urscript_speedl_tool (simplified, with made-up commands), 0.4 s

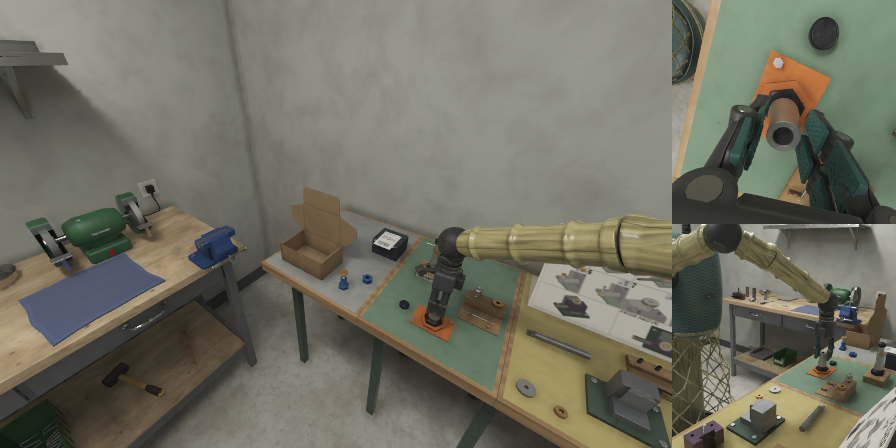R 314 639 573, 0 100 0, 49 0 87, 40. Camera 724, 0 52 85, 100 0 0

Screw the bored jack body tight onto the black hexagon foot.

speedl(in_tool([-0.002, 0.000, 0.000, 0.00, 0.00, -1.99]), a=5)
rq_move(163)
